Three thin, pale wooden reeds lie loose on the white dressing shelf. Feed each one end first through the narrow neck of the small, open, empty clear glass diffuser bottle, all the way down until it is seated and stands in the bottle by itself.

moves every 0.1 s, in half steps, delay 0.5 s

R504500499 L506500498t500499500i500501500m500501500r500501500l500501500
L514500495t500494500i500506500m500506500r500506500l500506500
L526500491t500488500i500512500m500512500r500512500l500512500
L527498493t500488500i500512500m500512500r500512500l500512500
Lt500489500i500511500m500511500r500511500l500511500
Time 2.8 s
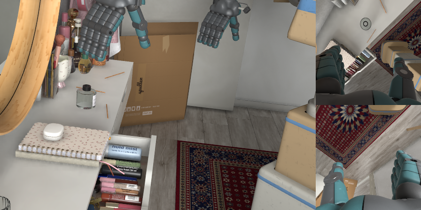C523 R584629756501600500426500433156t500404681i543593684m514593684r486593684l457593684e644564699 L483594569500600501574499567156t500597680i543407683m514407683r486407683l457407683e533527501

Lt500490499i500511500m500511500r500511500l500511500
R503502498 L503500498t500490500i500511500m500511500r500511500l500511500
Lt500490500i500511500m500511500r500511500l500511500
Lt500490500i500511500m500511500r500511500l500511500
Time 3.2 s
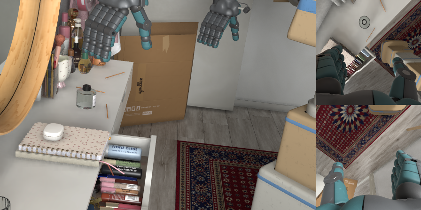C523 R584629756501600499426500433156t500404681i543593684m514593684r486593684l457593684e644564699 L486594569501600500574499567149t500589681i543415684m514415684r486415684l457415684e533524500

Lt500490500i500511500m500511500r500511500l500511500
Lt500490500i500511500m500511500r500511500l500511500
L508498494t500490500i500511500m500511500r500511500l500511500
L511498495t500490500i500511500m500511500r500511500l500511500
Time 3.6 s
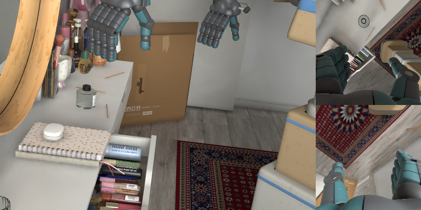C523 R584629756501600500426500433156t500404681i543593684m514593684r486593684l457593684e644564699 L486594569501600501574499567124t500578681i543428684m514428684r486428684l457428684e534522499

Lt500490500i500511500m500511500r500511500l500511500
Lt500490500i500512500m500512500r500512500l500512500
Lt500490500i500512500m500512500r500512500l500512500
Lt500490500i500512500m500512500r500512500l500512500
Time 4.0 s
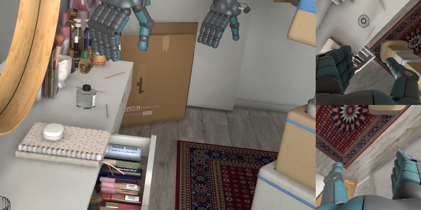C523 R584629756501600500426500433156t500404681i543593684m514593684r486593684l457593684e644564699 L486594568501600501574499567101t500568681i543441684m514441684r486441684l457441684e534522499

Lt500489500i500513500m500513500r500513500l500513500
Lt500489499i500513499m500513499r500513499l500513499
Lt500488499i500513499m500513499r500513499l500513499
Lt500488500i500513500m500513500r500513500l500513500
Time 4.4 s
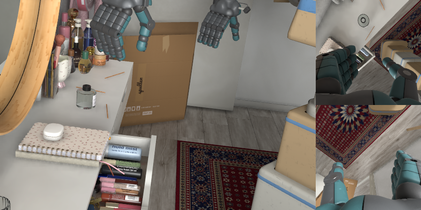C523 R584629756501600500426500433156t500404681i543593684m514593684r486593684l457593684e644564699 L487594568501600501574499567078t500558681i543454684m514454684r486454684l457454684e534520499

Lt500488500i500510500m500510500r500510500l500510500
L508502501503500500500t500488500i500505500m500505500r500505500l500505500
L513504508506500498500t500488500i500503500m500503500r500503500l500503500
L519506516509500496500t500487500
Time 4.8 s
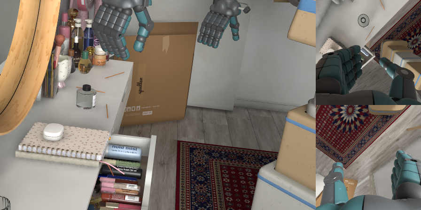C523 R584629756501600500426500433156t500404681i543593684m514593684r486593684l457593684e644564699 L487594568501600501574499567053t500547681i543469684m514469684r486469684l457469684e534520499

L526510523514500495500t500498499
L531512529517500493500t500492497i500504499m500504499r500504499l500504499
L537510535520498490500t500496500i500501500m500501500r500501500l500501500
L543510543525496490500i500499500m500499500r500499500l500499500
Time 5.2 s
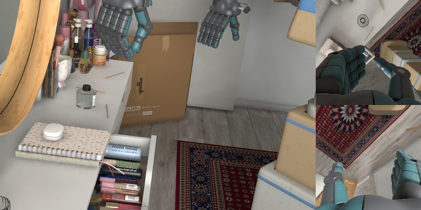C523 R584629756501600500426500433156t500404681i543593684m514593684r486593684l457593684e644564699 L487594568501600501574499567032t500537681i543479684m514479684r486479684l457479684e534520499

L547508548528494487500t500497501i500498500m500498500r500498500l500498500
L550506553531492485500t500498500i500501500m500501500r500501500l500501500
L552502556534488483500t500492497i500504499m500504499r500504499l500504499
L552496559536484482500t500498500i500501500m500501500r500501500l500501500
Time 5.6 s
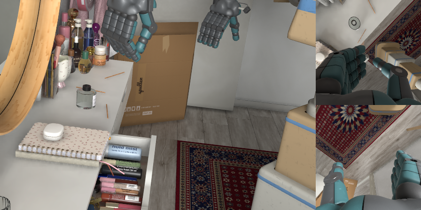C523 R584629756501600500426500433156t500404681i543593684m514593684r486593684l457593684e644564699 L493597575506599512573487567020t500527679i543482683m514482683r486482683l457482683e535520498

L549490558537480483500i500498500m500498500r500498500l500498500
L544484557536474482500
L534480554536470479500t500501501
L526478550536464479500
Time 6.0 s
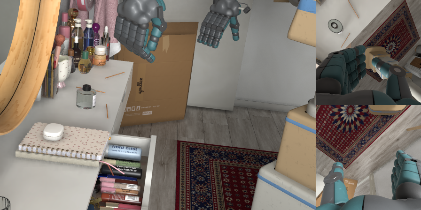C523 R584629756501600500426500433156t500404681i543593684m514593684r486593684l457593684e644564699 L502598587515593533568466565017t500524680i543481683m514481683r486481683l457481683e537520496

L512478541534458478500
L499480530531452478500
L486486518527446476500
L474494501521442478500
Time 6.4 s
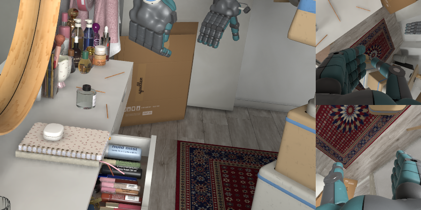C523 R584629756501600500426500433156t500404681i543593684m514593684r486593684l457593684e644564699 L512596600519579559550441563016t500522680i543481683m514481683r486481683l457481683e539517493

L466506483514438478500
L446510470512434482500
L416494472513432491500
L395482467510434497500e500506500
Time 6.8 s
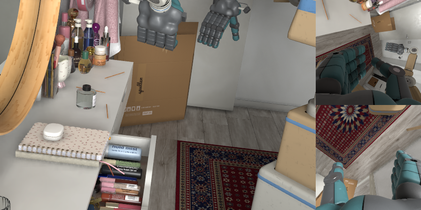C523 R584629756501600499426500433156t500404681i543593684m514593684r486593684l457593684e644564699 L512591609508560580518420558017t500523680i543480683m514480683r486480683l457480683e542516490

L393488454505434497500e498512501
L406506434498434494500e500516500
L427522419492436489500e498516501
L452534412486440483500e497514502
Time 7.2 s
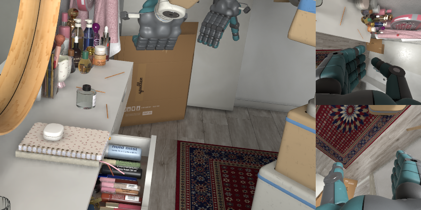C523 R584629756501600499426500433156t500404681i543593684m514593684r486593684l457593684e644564699 L501592606477551583479414547017t500523680i543480683m514480683r486480683l457480683e546515487

L476546404482446478500e498516504
L498552405477452475500
L508546418471462477500
L510534439466478477500
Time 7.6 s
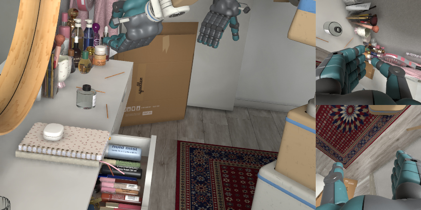C523 R584629756501600500426500433156t500404681i543593684m514593684r486593684l457593684e644563699 L479592597446551567459415531017t500523680i543480683m514480683r486480683l457480683e546518486

L519528457465490476500
L529524469466498473500
L539522479472504471500
L545520487475510469500
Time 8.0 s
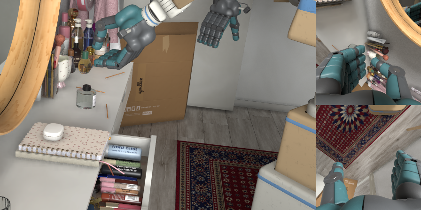C523 R584629756501600500426500433156t500404681i543593684m514593684r486593684l457593684e644564699 L472602577434567534435426520017t500523680i543480683m514480683r486480683l457480683e547520486

L550516494478512469500
L552510500483514470500
L548506502487516472500
L547504503489516474500
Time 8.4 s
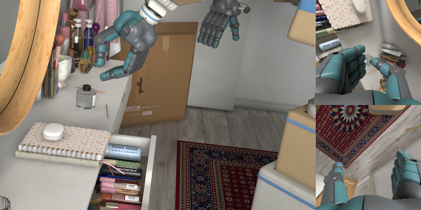C523 R584629756501600500426500433156t500404681i543593684m514593684r486593684l457593684e644563699 L477610565448585507420449531017t500523680i543480683m514480683r486480683l457480683e545528488

L541502505491514477500
L535500504493512480500
L527498503497510485500
L518498502497508490500
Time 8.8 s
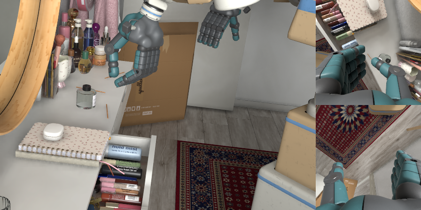C523 R584629756501600500426500433156t500404681i543593684m514593684r486593684l457593684e644564699 L488614564469595498414473544017t500523680i543480683m514480683r486480683l457480683e544535491

L512498499
L507500500500502497500
hold
hold
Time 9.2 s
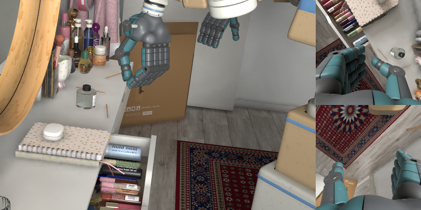C523 R584629756501600500426500433156t500404681i543593684m514593684r486593684l457593684e644564699 L496614565485599494417490555017t500523680i543480683m514480683r486480683l457480683e543539494

hold
hold
hold
L501500502
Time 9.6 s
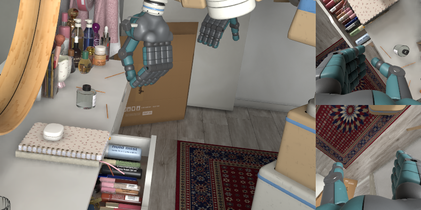C523 R584629756501600500426500433156t500404681i543593684m514593684r486593684l457593684e644564699 L498614565489599494418494557017t500523680i543480683m514480683r486480683l457480683e542540495

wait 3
L495508503500492500500
L484516509502482499500
L474526519503472498500
L469530522505468497500
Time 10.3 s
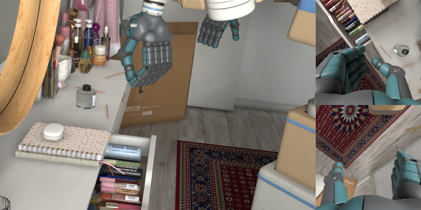C523 R584629756501600500426500433156t500404681i543593684m514593684r486593684l457593684e644564699 L498614566489599494418494557017t500523680i543480683m514480683r486480683l457480683e542541495

L470532524504466495500
L470532524504466495500
L469534525505466497500
L467534523505466497500
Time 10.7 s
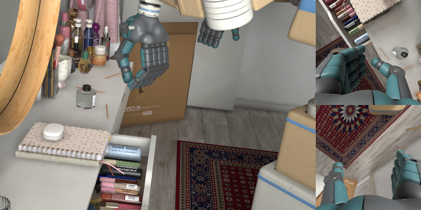C523 R584629756501600500426500433156t500404681i543593684m514593684r486593684l457593684e644564699 L495617567490599494413495550017t500523680i543480683m514480683r486480683l457480683e542546497

L467534523505466497500
L467532523503466498500
L470532524503468498500
L475532520503472498500
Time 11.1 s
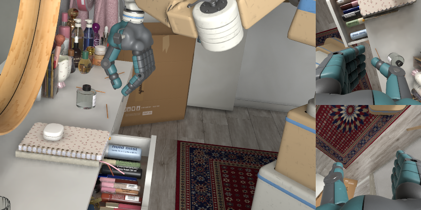C523 R584629756501600500426500433156t500404681i543593684m514593684r486593684l457593684e644564699 L488624573497600495403498526017t500523680i543480683m514480683r486480683l457480683e542560508

L482532513504480499500
L492528506503486500500
L500516503
L503504500
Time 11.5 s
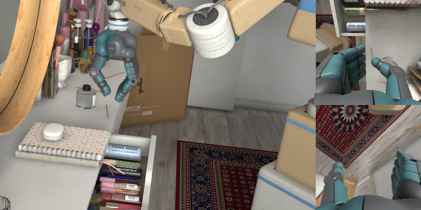C523 R584629756501600500426500433156t500404681i543593684m514593684r486593684l457593684e644564699 L480631578502600498400502500017t500523680i543480683m514480683r486480683l457480683e540568520

hold
hold
L502500499500498500500
hold
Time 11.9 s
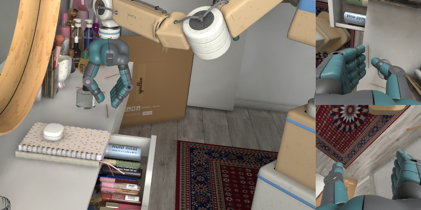C523 R584629756501600500426500433156t500404681i543593684m514593684r486593684l457593684e644564698 L476638581504600501401504486017t500523680i543480683m514480683r486480683l457480683e539571527

L504500499500500500500
L504500499
Lt500497500i500502500m500502500r500502500l500502500
L504504499t500495500i500504500m500504500r500504500l500504500
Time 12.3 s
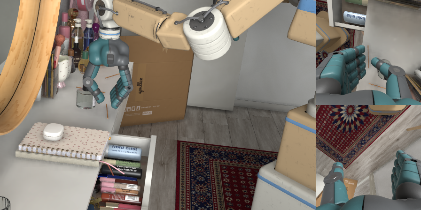C523 R584629756501600500426500433156t500404681i543593684m514593684r486593684l457593684e644564698 L476638581504600501401504486017t500523680i543480683m514480683r486480683l457480683e539571527

L507508500t500495500
L510510500t500495500i500504500m500504500r500504500l500504500
L512510499t500495500i500504500m500504500r500504500l500504500
L510510500t500495500i500504500m500504500r500504500l500504500
L507510500t500495500i500504500m500504500r500504500l500504500
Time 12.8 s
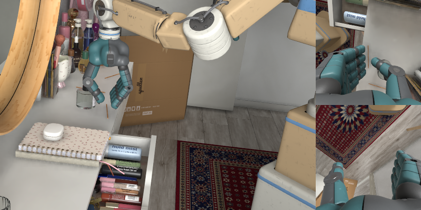C523 R584629756501600500426500433156t500404681i543593684m514593684r486593684l457593684e644564699 L476638581504600501401504486015t500522680i543481683m514481683r486481683l457481683e539571527

L503510500t500495500i500504500m500504500r500504500l500504500
L502510499t500496500i500504500m500504500r500504500l500504500
L503510500t500499500i500501500m500501500r500501500l500501500
L504512499t500494497i500502499m500502499r500502499l500502499
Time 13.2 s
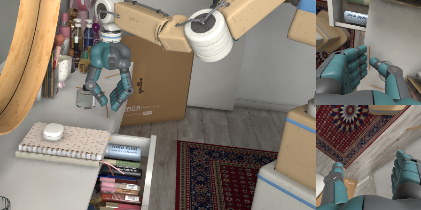C523 R584629756501600500426500433156t500404681i543593684m514593684r486593684l457593684e644564699 L478640581504600500401504486005t500517680i543486683m514486683r486486683l457486683e540572527

L504512499t500487494i500505498m500505498r500505498l500505498
L502508499t500480490i500508497m500508497r500508497l500508497
L502506499
L503506500t500488494i500504498m500504498r500504498l500504498
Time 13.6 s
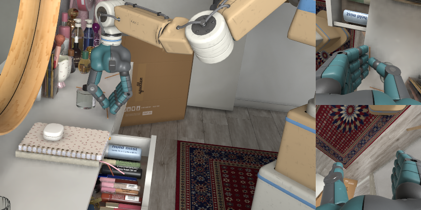C523 R584629756501600500426500433156t500404681i543593684m514593684r486593684l457593684e644564699 L478642581504600500401504486000t500512680i543490683m514490683r486490683l457490683e541573527

L504508499t500494497i500502499m500501499r500501499l500502499
L504510499t500500499i500500501m500499500r500499500l500500501
L503510498t500503501i500499501m500498501r500498501l500499501
L503500500t500501501
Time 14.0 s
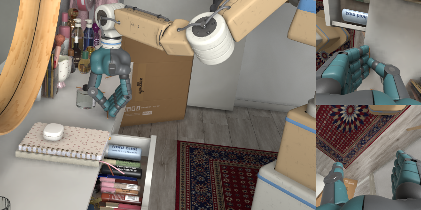C523 R584629756501600500426500433156t500404681i543593684m514593684r486593684l457593684e644564699 L478644581504600501401504486000t500507678i543492682m514492682r486492682l457492682e541574528

Lt500493497i500503499m500503499r500503499l500503499
Lt500485492i500507497m500507497r500507497l500507497
Lt500482490i500508496m500508496r500508496l500508496
Lt500483491
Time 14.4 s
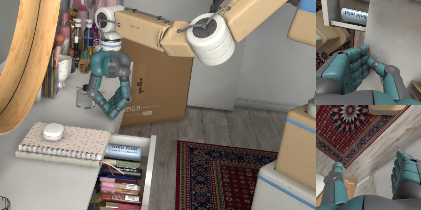C523 R584629756501600500426500433156t500404681i543593684m514593684r486593684l457593684e644564699 L478646581504600501401504486000t500508678i543491683m514491683r486491683l457491683e542575529

L503500498t500484492i500507497m500507497r500507497l500507497
hold
Lt500486493i500506498m500506498r500506498l500506498
Lt500491496i500504499m500503499r500503499l500504499
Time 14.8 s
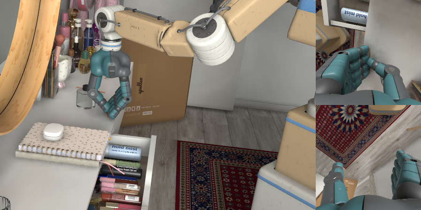C523 R584629756501600500426500433156t500404681i543593684m514593684r486593684l457593684e644564699 L478646581504600501401504486000t500507678i543492683m514492683r486492683l457492683e542575529

Lt500496499i500502500m500501500r500501500l500502500
Lt500502500i500499500m500498500r500498500l500499500
Lt500504501i500499500m500497500r500497500l500499500
L503502500m500497500r500497500
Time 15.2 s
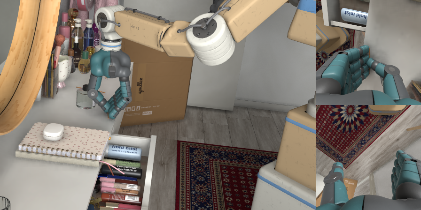C523 R584629756501600500426500433156t500404681i543593684m514593684r486593684l457593684e644564699 L478646581504600501401504486000t500506677i543492682m514492682r486492682l457493682e542575529

L504504499500494500500
L506504501500488500500t500501500m500499500r500499500
L510504503500478500500t500492497i500504499m500503499r500503499l500504499
L512504503500470500500t500484492i500508497m500507497r500507497l500508497
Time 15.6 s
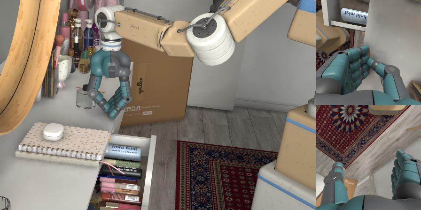C523 R584629756501600500426500433156t500404681i543593684m514593684r486593684l457593684e644564699 L478646581504600501401504486000t500508678i543491683m514491683r486491683l457491683e542575529

L512502503500464500500t500482491i500509497m500508497r500508497l500509497
L511502505498462501500t500484492
L510502507498464501500
L512504506500464500500m500507497r500507497
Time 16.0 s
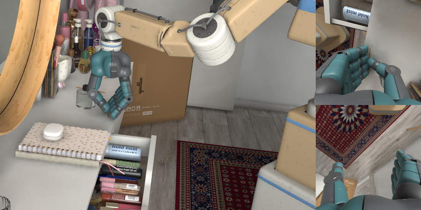C523 R584629756501600500426500433156t500404681i543593684m514593684r486593684l457593684e644564699 L478646582504600501402504480000t500510678i543490683m514490683r486490683l457490683e542575529

L512504506500464500500
L509502506499464498500
L509502509499464498500
L509504509498464501500
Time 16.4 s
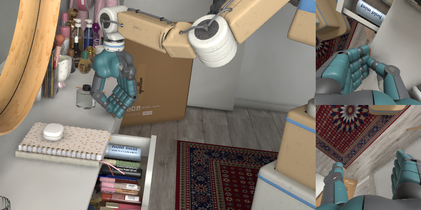C523 R584629756501600500426500433156t500404681i543593684m514593684r486593684l457593684e644564699 L480646582503600502409504458000t500506677i543492682m514492682r486492682l457492682e543576528

L507504507498464501500
L507504507500464500500
L506502508500464500500
L506502508500464500500
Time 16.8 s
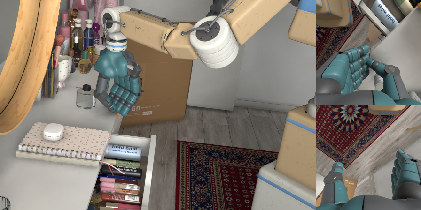C523 R584629756501600500426500433156t500404681i543593684m514593684r486593684l457593684e644564699 L482646584503600503426504433000t500507677i543493682m514492682r486492682l457493682e544576528

L504502509499464498500
L504504509499464498500
L504502509498464501500
L503502508498464501500
